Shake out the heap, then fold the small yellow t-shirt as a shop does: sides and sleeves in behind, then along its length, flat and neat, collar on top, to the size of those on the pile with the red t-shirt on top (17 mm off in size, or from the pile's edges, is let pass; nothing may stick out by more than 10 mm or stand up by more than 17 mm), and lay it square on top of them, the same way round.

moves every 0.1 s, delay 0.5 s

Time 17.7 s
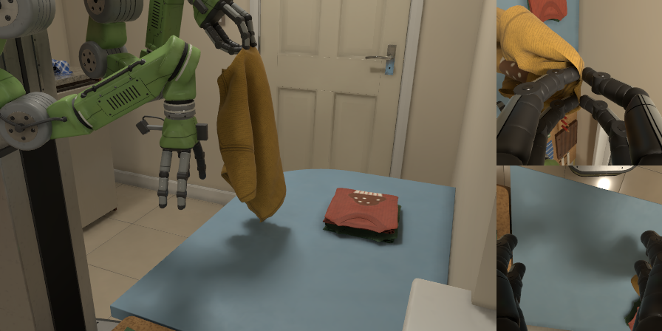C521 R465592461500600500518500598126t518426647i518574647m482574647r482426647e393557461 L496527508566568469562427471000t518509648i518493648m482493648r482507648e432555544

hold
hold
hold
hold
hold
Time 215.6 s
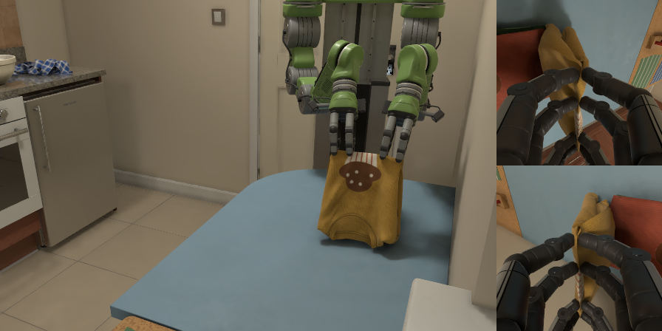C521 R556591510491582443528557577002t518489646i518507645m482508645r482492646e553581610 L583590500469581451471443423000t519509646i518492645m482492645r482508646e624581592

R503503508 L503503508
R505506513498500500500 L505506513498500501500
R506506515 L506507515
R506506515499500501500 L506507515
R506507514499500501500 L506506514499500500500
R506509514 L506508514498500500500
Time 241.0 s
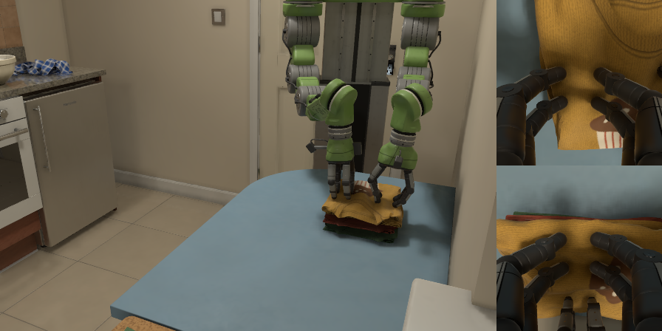C521 R561621524510599491535505594025t518480646i518520647m482520647r482480646e550580605 L588621514488599498407489535028t519522647i518478647m482479646r482522646e622572587

R502514507 L502514507
R500517500 L499517500
R499516499 L500515499
R500509501 L500509501
R500501502t501500500 L501501502i500499500
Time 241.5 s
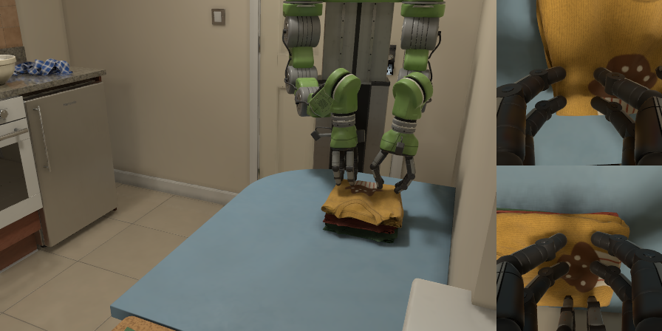C521 R566620537510599490535506594025t518480646i518520647m482520647r482480646e551585615 L593620527488599498407489535028t519522647i518478647m482478646r482522646e626577599

R500490501i500499500 L500490502
R501478502 L500479503m500500501
R505481510 L502481512m500500501
R510492519 L504492521
R509504516 L503504518
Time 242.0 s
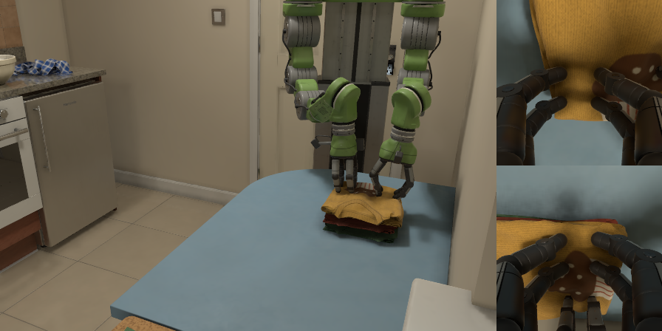C521 R566625537510599491535505594024t518480646i518520646m482519647r482480646e551587616 L593625527488599498407489535027t519522647i518479646m482478646r482522646e626579599

R504512507 L501512508e501502505
R500517500 L499517500
R499516498 L499517499
R500510500 L500510500
R500501502i500501500 L501501502
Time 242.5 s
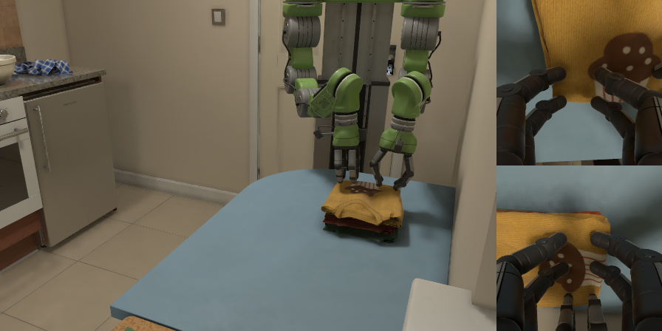C521 R569620542510599491535505594024t519480646i518520647m482519647r482480646e552585618 L594620532488599498407489535028t519522647i518478646m482478647r482522646e627578603

R500489501t499499501 L500489501
R500477499 L500477498i500499501m500498500
R501477494i500501501 L503473488m500499500
R503483490 L507476479
R504488487 L509479473
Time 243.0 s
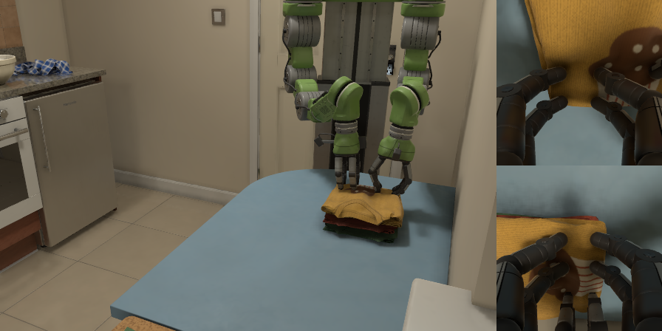C521 R569626542510599491535505594023t519480646i518519646m482519647r482480646e552589620 L594626533488599498407489535028t519522647i518479646m482479646r482522646e628580605

R503490487 L508482473
R502493492 L505488483
hold
hold
hold
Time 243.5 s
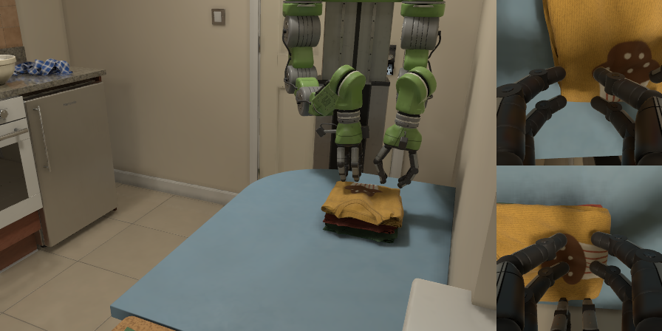C521 R570617538510599491535505594025t518480647i518521647m482519647r482480646e553583615 L596614525488599499407489535029t519522647i518478647m482478647r482522646e627571597

hold
hold
R499501500 L500500500
R499501500 L499500500
hold
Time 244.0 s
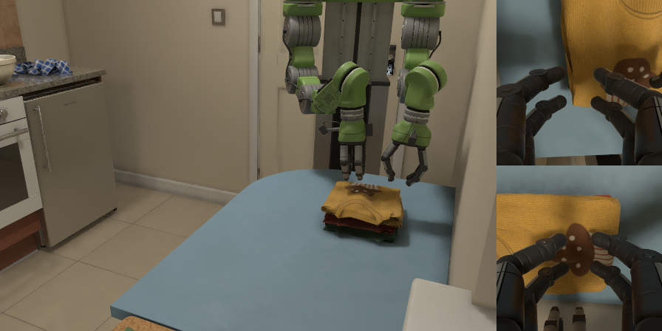C521 R571615536510599491535505594025t518480647i518521647m482519647r482480646e553581613 L598612521488599499407489535029t519522647i518478647m482478647r482522646e627568593

L500500501
hold
hold
R500502491501500502500 L505497504
R499505480501500503500 L511494508
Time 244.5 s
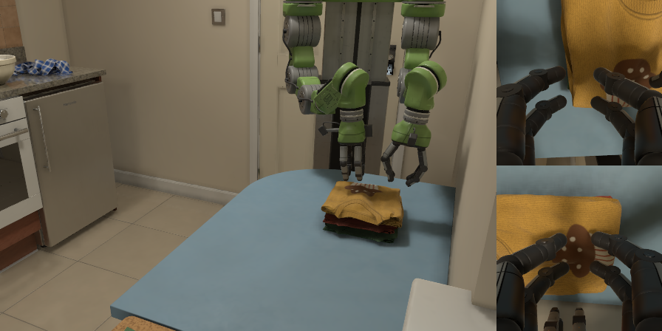C521 R570615536510599491535505594025t518480647i518521647m482519647r482480646e553581613 L597612520488599498407489535029t519522647i518478647m482478647r482522646e627569593

R499505475501500503500 L514493509
R498506477501500503500 L513494508
R498511485 L508496505
R499516494
R498519499
R499518499
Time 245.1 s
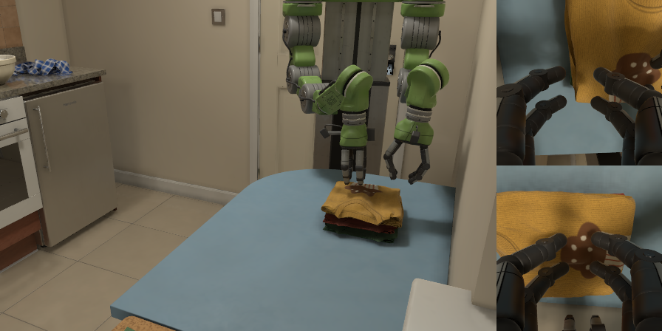C521 R570617529507600493535504594025t518480647i518521647m482519647r482480646e555578606 L601610523488599498407489535029t519522647i518478647m482478647r482522646e629569596

R499511499
R500502500
R500489501t501500500i500499500m500501500
R499477499
R495480491
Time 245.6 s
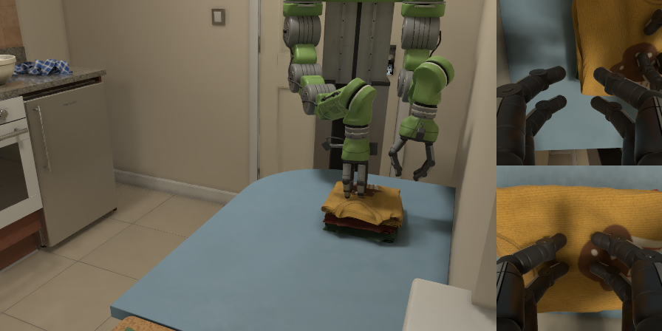C521 R570625524505600494535504594025t518480647i518521647m482519647r482480646e555580603 L603609524488599498407489535029t519522647i518478647m482478647r482522646e630568597

R491492484
R493505487
R497513496
R499517501
R500515502
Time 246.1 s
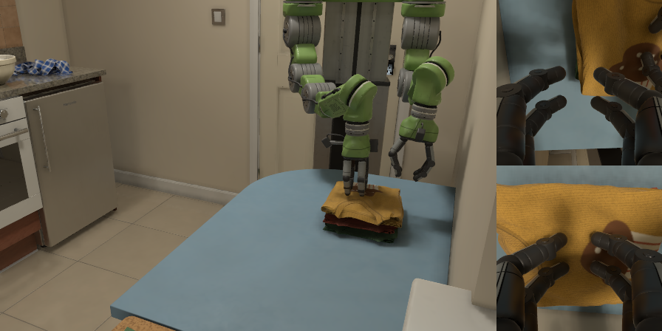C521 R570620523505600493535505594024t519480647i518520647m482520647r482480646e555578602 L603610523488599499407489535029t519522647i518478647m482478647r482522646e630568596

R500509502
R500503502
R500490501t499499500
R499478499
R494480489499500500500
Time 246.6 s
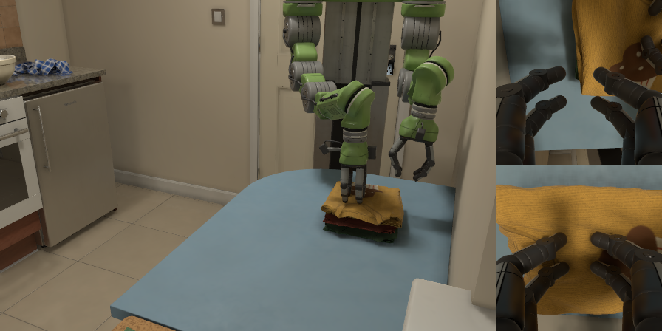C521 R567625518505600494535504594024t519480647i518520647m482520647r482480646e554576598 L603609524488599498407489535029t519522647i518478647m482478647r482522646e630568597

R489490479
R488497474499501501500
R488499474
R492507484
R497514495
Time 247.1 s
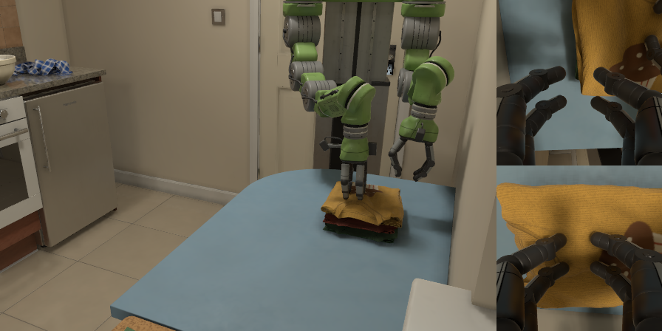C521 R567619516505600493535505594025t518480647i518520647m482520647r482480646e554573596 L603610523488599498407489535029t519522647i518478647m482478647r482522646e630568597

R500517501
R500516502
R500510502
R500503502
R499490501t501501500
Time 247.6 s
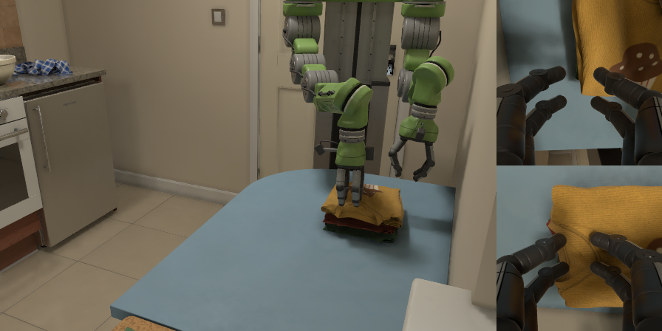C521 R562622506504600493535506593025t518479647i518520647m482520647r482480646e553566588 L603610523488599498407489535029t519522647i518478647m482478647r482522646e630568597

R497477502i500502501
R487475507498499499500
R476483513
R470489516498500498500
R471491514498500498500
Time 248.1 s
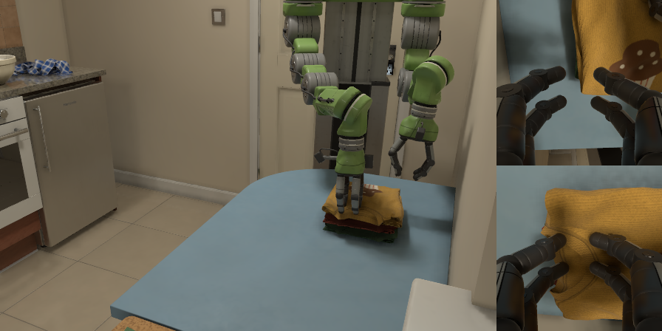C521 R562625506504600492535506593023t518479647i518519646m482519646r482480646e553568588 L603609524488599498407489535029t519522647i518478647m482478647r482522646e630568597

R481495509
hold
hold
R501499501
hold
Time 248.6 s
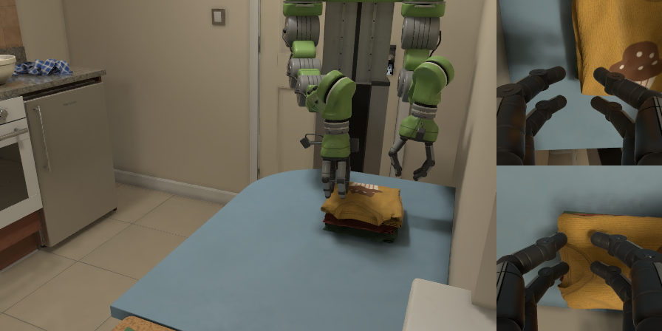C521 R552616510506599489535508593024t519480647i518520647m482520647r482480646e548570592 L603609524488599498407489535029t519522647i518478647m482478647r482522646e630568597

hold
R500499502 L500498502
R500498502 L500498502
L500499502
R500499502
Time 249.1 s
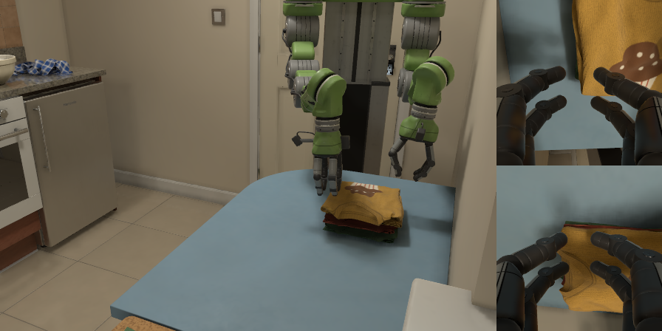C521 R549615511507599489535509593024t519480647i518520647m482520647r482480646e545571594 L603610524488599498407489535029t519522647i518478647m482478647r482522646e630568597

hold
hold
R499499502t500495500i500505500m500505500r500495500 L498499499t500505500i500495500m500495500r500505500
R498499503t500489500i500510500m500511500r500489500 L495499497500500501500t500511500i500489500m500489500r500511500
R497500504t500486500i500513500m500513500r500487500 L494499496t500515500i500484500m500484500r500516500
R497500504500500499500 L494499496500500502500t500517500i500482500m500482500r500518500
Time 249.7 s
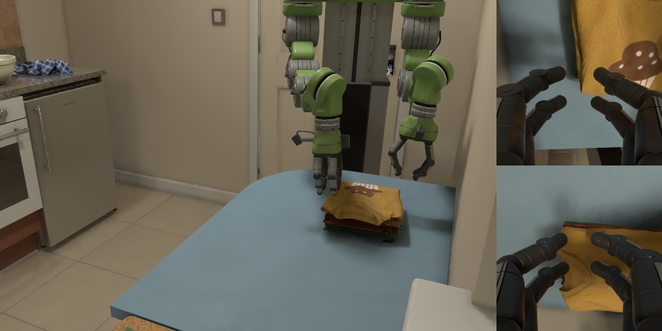C521 R549615512507599489535508593024t519480647i518520647m482520647r482480646e545571594 L603609524488599498407489535029t519522647i518478647m482478647r482522646e630568597

R497500504 L494500497t500518500i500481500m500481500r500519500
R497499504 L494499496500500502500t500518499i500481499m500481499r500519500
R497499504501500500500 L494500496t500518499i500481499m500481499r500519500
R497499504 L495499496500500502500t500516500i500481500m500481500r500519500
R497500503 L494500497500500502500t500518500i500481500m500481500r500519500
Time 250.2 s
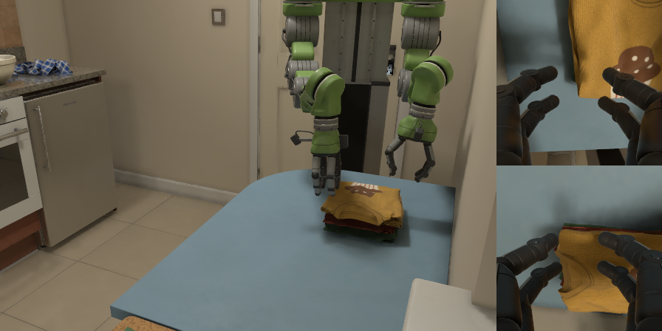C521 R548615513507599489535508593049t519467647i518532647m482532647r482468647e545572595 L601609522486599499407487535058t519537647i518464647m482464647r482536647e629568595

R498500504 L494499497500500502500t500511501
R498499504500500499500 L494499497t500507500
R497499504 L495499496500500502500t500503500
R497500504 L495499496
R498500504501500500500 L495499496500500502500t500500499
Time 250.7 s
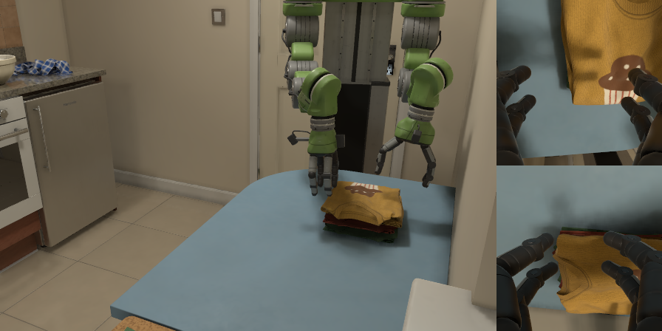C521 R547615514507599490535507593052t519466647i518534647m482534647r482466647e544572596 L598609520484599499408485535109t519562647i518437647m482437647r482562647e628568592

R498500504 L494499496500501502500t500499500
R498499504 L494500496
R497500504 L494500496499500502500
R497500503 L494499497
R497500504500500499500 L495499497500500502500
